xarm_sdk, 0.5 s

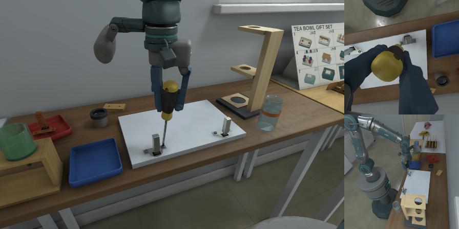R 441 29 156, 0 1 -100, 59 81 1, 29. Base. Camera 88 210 378, 73 -43 -53, -50 -86 1
arm.set_servo_cartesian([440.9, 28.9, 156.0, 179.6, -0.1, 143.8])
arm.set_gripper_position(279)
base.move(0.0, 0.0, 0.0)

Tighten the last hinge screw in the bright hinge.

arm.set_servo_cartesian([441.7, 30.1, 147.8, 179.8, 0.1, 114.3])
arm.set_gripper_position(192)
base.move(0.1, -0.2, 0.0)
